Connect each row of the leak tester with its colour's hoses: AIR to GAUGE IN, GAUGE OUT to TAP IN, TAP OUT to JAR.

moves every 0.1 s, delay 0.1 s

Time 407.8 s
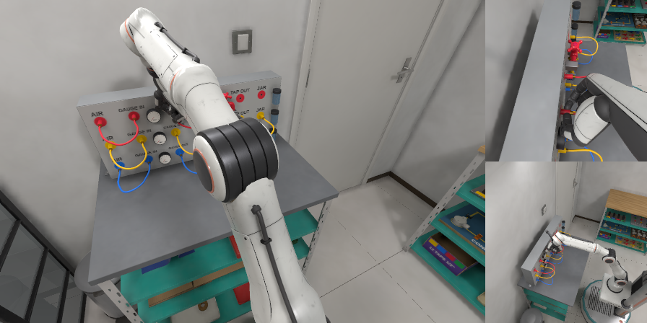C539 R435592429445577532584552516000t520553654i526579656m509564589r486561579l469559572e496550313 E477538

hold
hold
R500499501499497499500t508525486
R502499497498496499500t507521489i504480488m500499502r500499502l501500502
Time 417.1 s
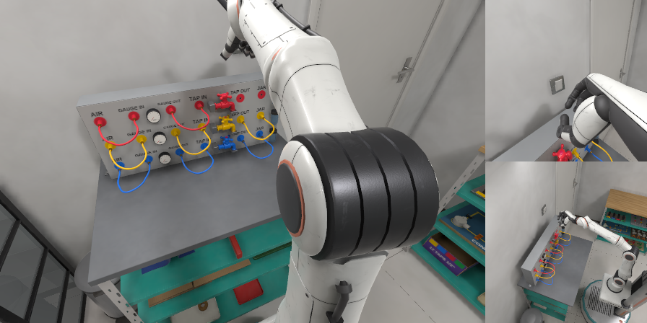C539 R491547445449564557559477577006t525547655i525587656m509562605r486557594l469556585e521535280 E477538

R503541467494500515500
R495552468490501512500
R493555468488501510500
R492555468487500508500
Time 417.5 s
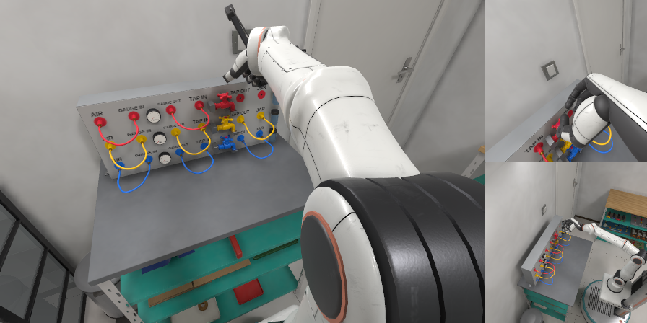C539 R490566431438559552563498578006t525547655i525587656m509562605r486557594l469556585e523535267 E477538

R491555469487500507500
R491554468487501507500
R492555466487502508500
R494553466487504509500
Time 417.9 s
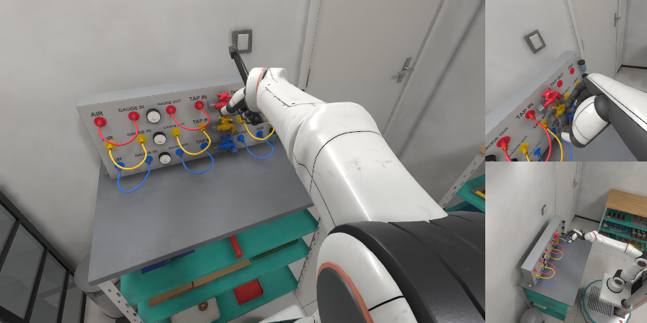C539 R486590416432559543564519575006t525547655i525587656m509562605r486557594l469556585e524536259 E477538

R497553468487505511500
R504548473489509515500
R510542480491514518500
R508525489494510513500
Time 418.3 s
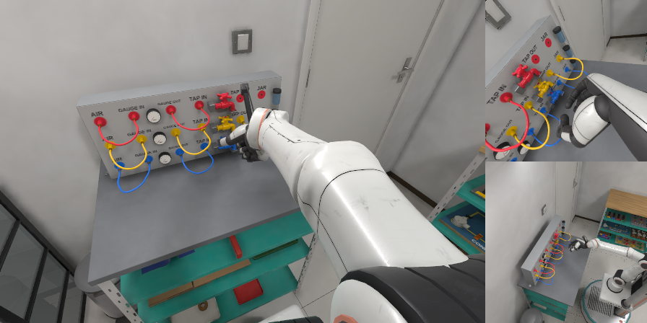C539 R487610404426550545566545560006t525547655i525587656m509562605r486557594l469556585e525537254 E477538

hold
hold
R501499500499500499500
R501500500
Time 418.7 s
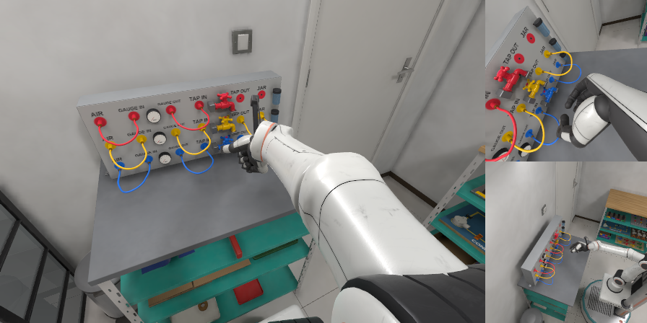C539 R488613403425548546566549557006t525547655i525587656m509562605r486557594l469556585e524537254 E477538

hold
hold
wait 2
R499500501
hold
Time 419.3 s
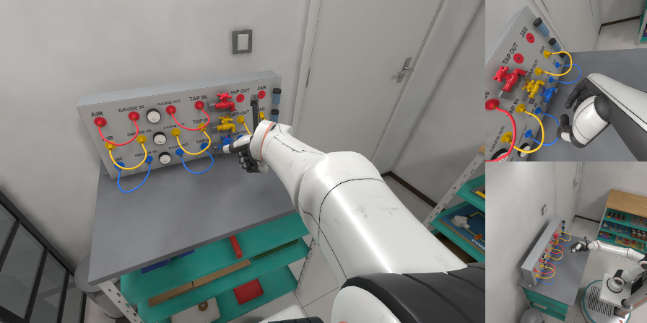C539 R488613404425548546566549557006t525547655i525587656m509562605r486557594l469556585e524537254 E477538

hold
hold
R508489505499506512500
R515478509496511524500
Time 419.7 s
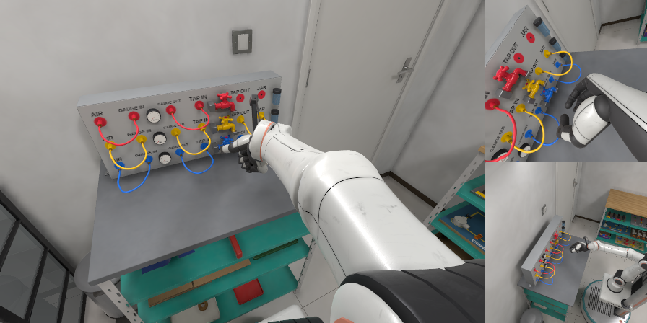C539 R488612404425547546566550556006t525547655i525587656m509562605r486557594l469556585e524537254 E477538

R514472503493508529500
R508474493490501529500
R507492480484498525500
R510515469478497521500
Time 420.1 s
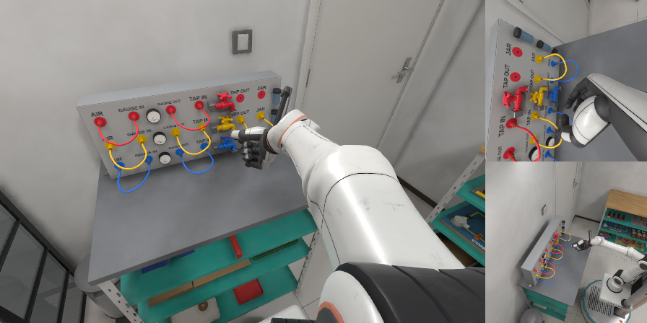C539 R492600404416519550543580541006t525547655i525587656m509562605r486557594l469556585e520537255 E477538

R513533461473498517500
R516540460470499513500
R520540464468500509500
R523535474468500506500
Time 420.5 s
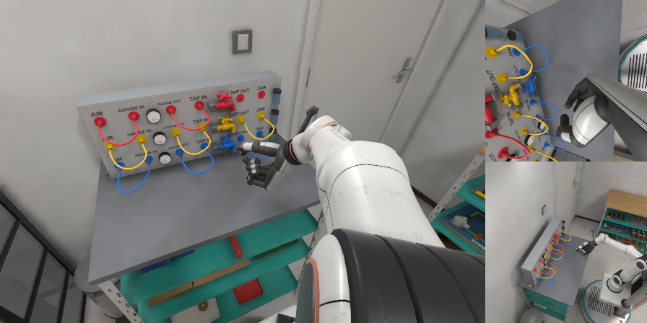C539 R498614388411517543521598504006t525547655i525587656m509562605r486557594l469556585e519536261 E477538

R529523499473498501500
R533511526479496497500
R526499547489494494500
R516493558499493493500
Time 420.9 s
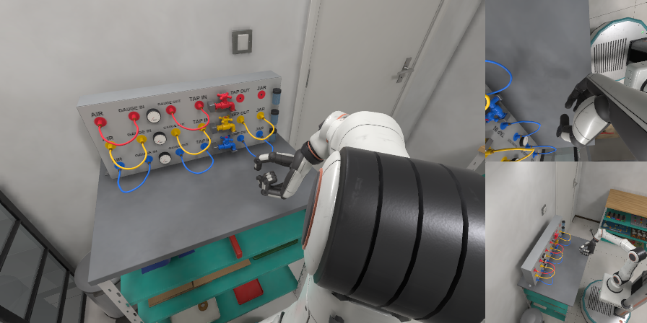C539 R511622390411530533521593471006t525547655i525587656m509562606r486557594l469556585e527536285 E477538

R508489562506492493500
R503488564509492493500
R497487563511493494500
R493487561513493495500
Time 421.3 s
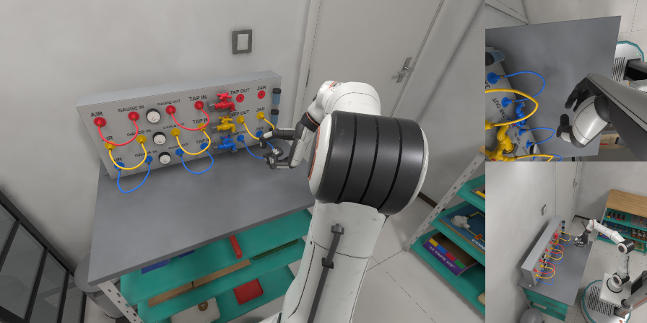C539 R513617417410537524533593481006t525547655i525587656m509562606r486557594l469556585e532543306 E477538

R489487557514493495500
R486489551513494496500
R484490542512495497500
R484492534510496497500i499500500
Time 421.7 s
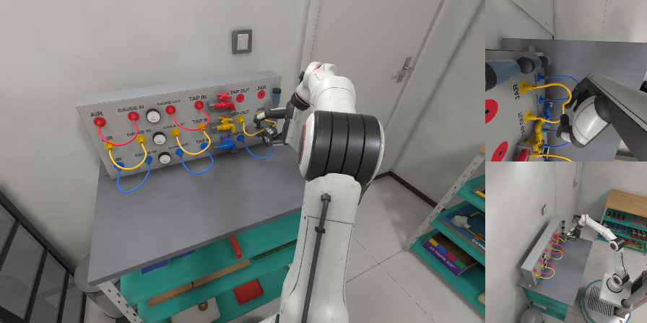C539 R508612440410538520539592502006t525547655i525587656m509562606r486557594l469556585e532551321 E477538

R485495523508498498500
R488498513506499499500
R493498506i500499500
hold
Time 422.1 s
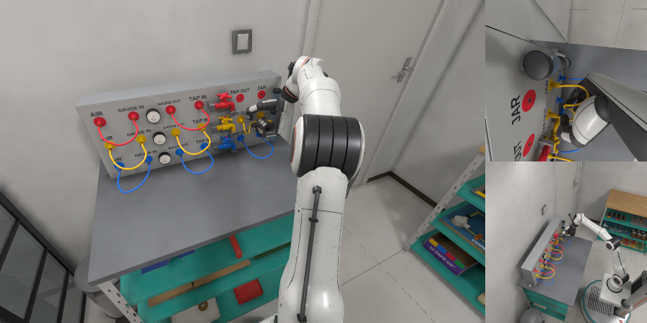C539 R503611449410539519541590512006t525547655i525588657m509562606r486557594l469556585e531553324 E477538

R499499500
hold
hold
hold
Ri500499500
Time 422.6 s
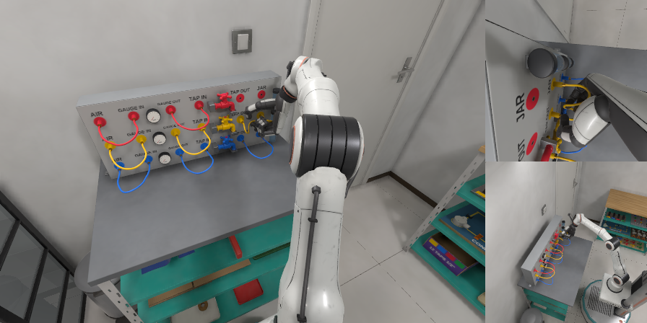C539 R502611449410538520541590512006t525547655i525587657m509562606r486557594l469556585e531553324 E477538

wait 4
R500498498
hold
hold
hold
R501501495t499497500i499502500
R503502491t499491500i498508500
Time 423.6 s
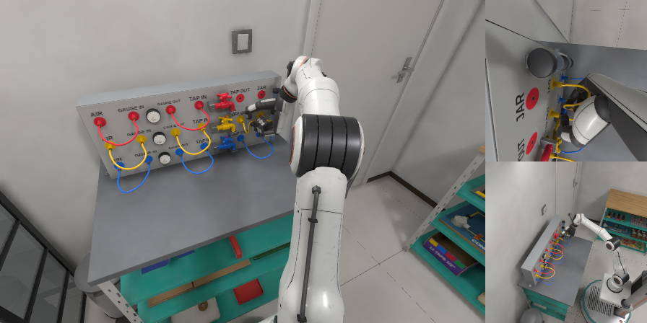C539 R503611448410538520541590512007t525546655i525587657m509562606r486557594l469556585e531552323 E477538

R505502485t499487501i498514499m500500499
R507503480t499491501i498513499
R510502475t500496499i499509499m500499500
R511501474t500499499i499504500m500500501
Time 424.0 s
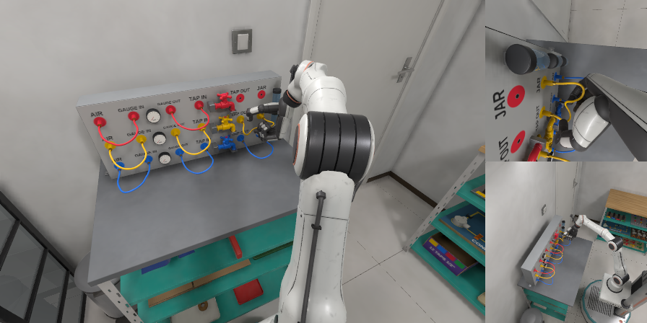C539 R506612441410538520541590513026t523535655i523603656m509562605r486557594l469556585e531548316 E477538

R509500479i499501500
R506500483i500496500
R504500488i501495500
R502499493
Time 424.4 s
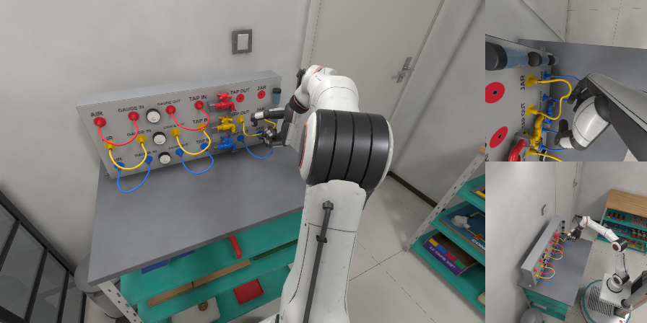C539 R509612434410538521541590513026t524534655i523601656m509562606r486557594l469556585e531544310 E477538

R501499497
hold
R500499499
hold
R500498499t500504500i500498501
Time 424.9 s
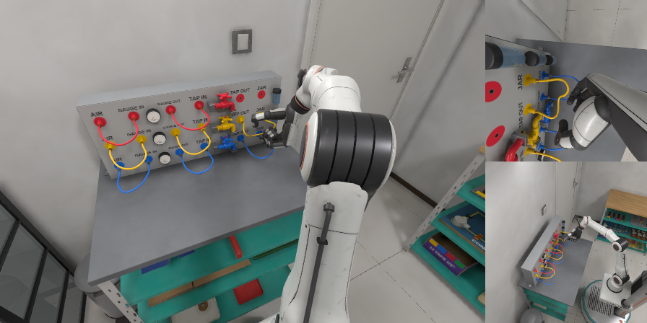C539 R509613433410538520541590512025t524534655i524599656m509562606r486557594l469556585e531544310 E477538

R499492500501500499500t501509500i501492501
R499484501t501512500i501488501
R497477503t500502499i500498499m500500499l501500499
R496476505t501509496i501491495m500500496r500501497l501500497
